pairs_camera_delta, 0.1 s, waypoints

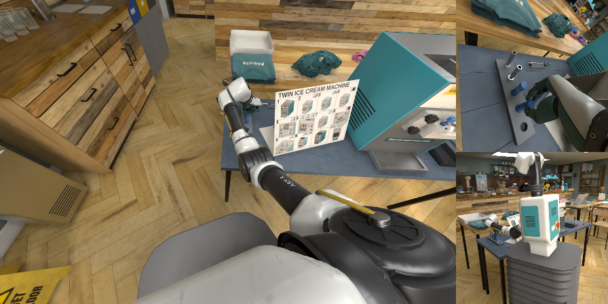R 106 -204 800, -3 55 84, 73 -56 39, 13, tips 15 33 124, 24 59 125, 6 61 125, -10 40 58, -21 40 53. Base. Head -20 52. Camera 1363, 3 -55 -84

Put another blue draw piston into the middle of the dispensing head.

position x=+0 y=-6 z=-9 rotation rx=+0.2 ry=+0.2 rz=+0.7 grip=-12 thumb thumb_x=+1 thumb_y=+12 thumb_z=-4 index index_x=-1 index_y=-6 index_z=-2 middle middle_x=+0 middle_y=-6 middle_z=-3 ring ring_x=+0 ring_y=+1 ring_z=-1 little little_x=+0 little_y=+1 little_z=-1 | base forward=+0 left=+0 turn_left=+0.0 | head pan=-0.6 tilt=-0.1
